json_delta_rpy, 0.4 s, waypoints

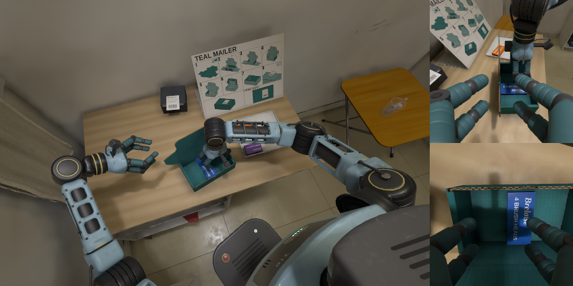R 481 -73 894, 1 1 -100, 11 99 1, 58, tips 18 -37 131, 19 37 131, -19 37 130, -19 -37 131. L 568 121 1077, -11 -86 -50, -99 13 0, 30, tips 19 23 131, 19 -23 131, -19 -24 132, -19 23 131. Base. Camera 225 118 1701, 34 -26 -90, -62 -79 -1

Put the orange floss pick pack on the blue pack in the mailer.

{"right": {"position": {"x": -17.5, "y": -163.3, "z": 8.6}, "rotation": {"roll": -0.3, "pitch": 0.4, "yaw": 9.7}, "grip": 0.51, "thumb": {"thumb_x": 0.0, "thumb_y": -0.2, "thumb_z": 0.0}, "index": {"index_x": 0.0, "index_y": -0.2, "index_z": -0.2}, "middle": {"middle_x": 0.0, "middle_y": 0.0, "middle_z": 1.0}, "ring": {"ring_x": 0.0, "ring_y": 0.3, "ring_z": 0.3}}, "left": {"position": {"x": -0.3, "y": -1.3, "z": 0.2}, "rotation": {"roll": 0.1, "pitch": -0.1, "yaw": 0.0}, "thumb": {"thumb_x": 0.0, "thumb_y": -0.7, "thumb_z": 0.2}, "index": {"index_x": 0.0, "index_y": -0.4, "index_z": 0.4}, "middle": {"middle_x": 0.0, "middle_y": 0.1, "middle_z": 0.1}, "ring": {"ring_x": 0.0, "ring_y": 0.1, "ring_z": 0.0}}, "base": {"forward": 0.1, "left": 0.0, "turn_left": 0.0}}
